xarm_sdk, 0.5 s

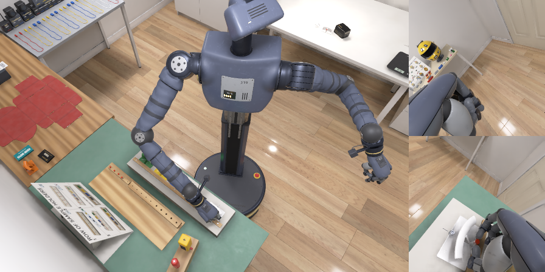R 454 -53 64, -6 1 -100, 49 87 -2, 5, tips 17 32 106, 18 60 107, 6 44 68, -10 41 61, -21 40 55. L 301 566 343, 0 0 -100, -75 -67 0, 0, tips 21 -44 80, 18 -47 124, 6 -44 74, -10 -40 66, -22 -38 60. Base. Camera 897 37 1444, -53 -12 -84, -17 98 -3
right.set_servo_cartesian([454.5, -53.0, 64.1, -178.7, -3.4, 150.6])
right.set_gripper_position(46)
right.move_thumb(16.9, 32.0, 106.4)
right.move_index(18.4, 60.4, 107.1)
right.move_middle(6.2, 43.9, 68.2)
right.move_ring(-9.7, 40.8, 61.1)
right.move_little(-21.2, 39.9, 55.0)
left.set_servo_cartesian([301.4, 565.7, 343.2, -179.8, -0.2, -48.3])
left.set_gripper_position(0)
left.move_thumb(20.8, -44.1, 80.3)
left.move_index(17.6, -46.8, 124.2)
left.move_middle(6.1, -43.6, 74.5)
left.move_ring(-9.5, -40.4, 66.3)
left.move_little(-22.4, -38.5, 59.8)
base.move(0.0, 0.0, 0.0)

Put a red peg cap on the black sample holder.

right.set_servo_cartesian([454.3, -52.6, 76.4, -178.7, -3.4, 150.6])
right.set_gripper_position(58)
right.move_thumb(16.7, 30.6, 105.9)
right.move_index(17.4, 61.9, 107.3)
right.move_middle(6.3, 43.5, 73.5)
right.move_ring(-9.7, 40.7, 64.5)
right.move_little(-21.3, 38.9, 58.3)
left.set_servo_cartesian([301.3, 565.6, 343.3, -179.8, -0.2, -48.3])
left.move_thumb(21.6, -44.4, 80.4)
left.move_index(16.9, -48.6, 125.2)
left.move_middle(6.0, -43.2, 74.0)
left.move_ring(-9.7, -39.8, 66.7)
left.move_little(-22.5, -38.9, 60.3)
